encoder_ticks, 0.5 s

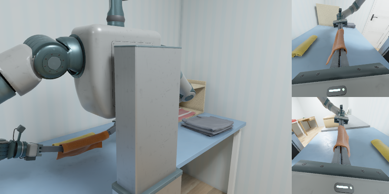R joints 13 61 -58 117 -52 37 -83, 329 -117 113, -5 95 -30, 97 -3 -24, 5. L joints 16 60 -62 118 -53 34 -82, 332 105 114, -4 -95 -31, -97 -4 24, 5. Torso joints 831. Base. Camera -556 467 563, 68 -70 -22, -71 -70 1
2193,2742,1390,3381,1455,2468,1102,5,2227,2736,1347,3391,1446,2433,1117,5,831,0,0,2048

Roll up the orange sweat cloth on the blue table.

2170,2745,1391,3386,1454,2459,1081,4,2204,2739,1347,3396,1445,2424,1097,4,831,0,0,2048
